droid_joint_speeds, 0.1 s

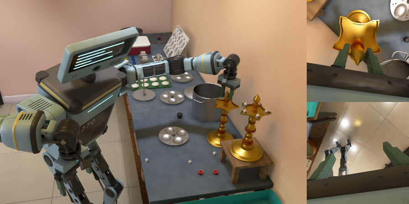R joints 16 122 21 118 124 -85 35, 373 -374 383, 0 0 -100, 0 -100 0, 110. L joints 115 56 -73 53 -101 105 -104, 560 561 306, 0 1 -100, -98 18 0, 38. Torso joints 436. Base. Camera 994 -837 1169, -46 71 -54, 84 55 0

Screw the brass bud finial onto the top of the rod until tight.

[0.00, 0.00, 0.00, 0.00, 0.00, 0.00, 0.00, 0.00, -0.04, -0.04, 0.09, -0.06, -0.06, 0.05, 2.02, 0.65, 0.000, 0.000, 0.000, 0.00]
